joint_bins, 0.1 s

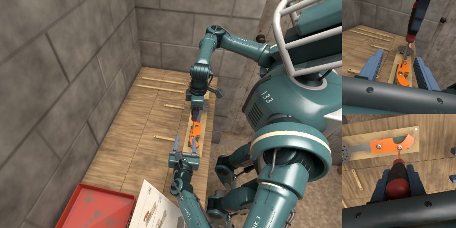R joints 91 21 -86 115 -87 93 -98, 340 -18 230, -1 1 -100, -22 98 1, 29. L joints 43 73 -82 121 5 29 -133, 343 108 187, 22 -97 -8, -98 -22 0, 56. Torso joints 438. Base. Camera 251 572 878, 21 -63 -75, -94 -33 1

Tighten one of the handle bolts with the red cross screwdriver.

128 128 128 128 128 128 128 0 128 128 128 128 128 128 128 131 128 128 128 128
